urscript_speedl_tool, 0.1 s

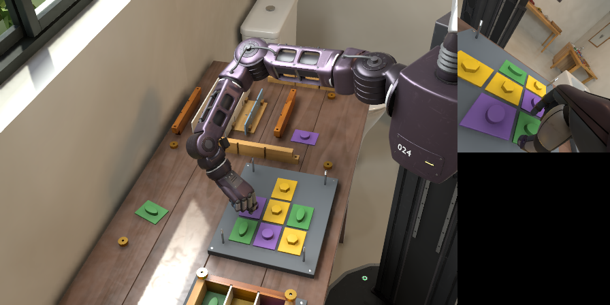R -35 1007 904, 1 100 -1, 82 -1 -57, 22, tips 13 16 104, 13 63 106, 6 37 62, -8 34 55, -18 33 50. Base. Camera 1076, -5 67 74, 100 7 0

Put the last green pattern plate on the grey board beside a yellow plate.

speedl(in_tool([-0.139, -0.185, 0.008, -0.01, -0.02, 1.03]), a=5)
rq_move(188)
set_thumb([0.000, 0.000, 0.000])
set_index([0.000, 0.000, 0.000])
set_middle([0.000, 0.000, 0.000])
set_ring([0.000, 0.000, 0.000])
set_little([0.000, 0.000, 0.000])
set_base([0.000, 0.000, 0.00])
